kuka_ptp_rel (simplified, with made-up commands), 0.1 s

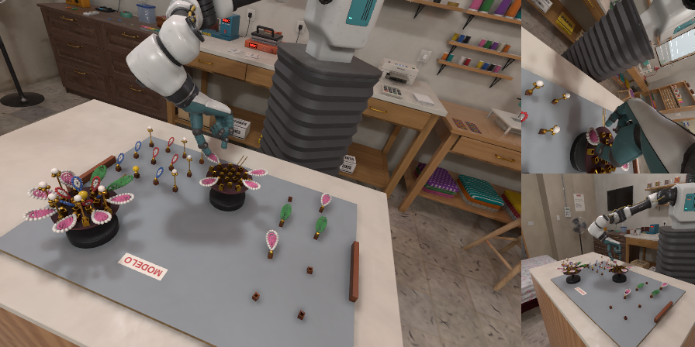R joints 2 70 82 112 -97 -130, 329 -487 130, 30 19 -93, -47 88 3, 20, tips 15 22 124, 15 71 126, 6 44 74, -9 40 66, -22 39 59. Torso joints 459. Base. Camera 852 -617 475, -71 36 -60, 33 93 16

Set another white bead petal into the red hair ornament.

PTP_REL {A1 -1.29, A2 1.01, A3 3.30, A4 0.64, A5 3.79, A6 5.57}
GRIP(21.3)
